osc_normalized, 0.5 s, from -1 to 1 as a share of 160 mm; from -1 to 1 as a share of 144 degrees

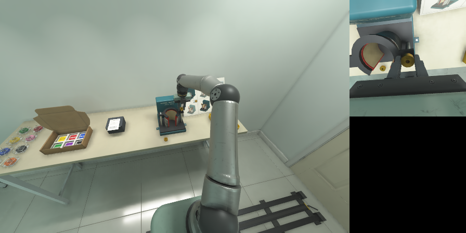R 675 -50 184, 1 0 -100, -2 -100 0, 28. Base. Head -11 43. Camera 14 134 742, 72 -14 -68, -20 -98 0

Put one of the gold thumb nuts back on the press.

[-0.002, 0.002, -0.027, 0.000, 0.000, -0.083, 0.99, 0.000, 0.000, 0.000, 0.000, 0.000]
